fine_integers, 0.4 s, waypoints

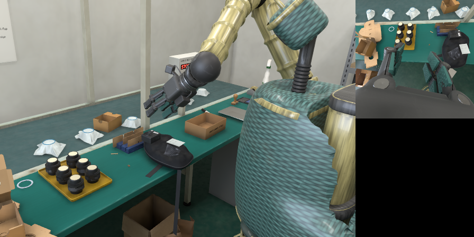R 366 299 1116, 68 19 -71, -5 -95 -29, 56. Base. Camera -347 876 1462, 67 -63 -38, -67 -74 4
36617,29865,111632,-26773,2184,-10397,5628,0,0,0

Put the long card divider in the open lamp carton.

49316,24966,105057,-27872,7659,-11490,5628,-9,0,1
